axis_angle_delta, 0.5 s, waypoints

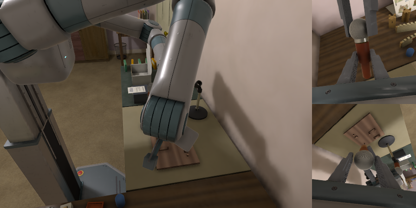R 452 -332 1084, 27 57 -77, -69 67 26, 57. L 469 -294 1038, -9 -80 -59, -96 23 -16, 32. Base. Camera 320 -722 1494, 16 80 -58, 98 -20 0

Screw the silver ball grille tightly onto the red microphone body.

right position: -0.1 0.0 -0.1; rotation: -0.25 -0.59 0.77 6.0; gripper: 4.4
left position: 0.0 0.0 0.1; rotation: -0.29 -0.63 0.72 0.4; gripper: 0.1
base: 0.0 0.0 0.0
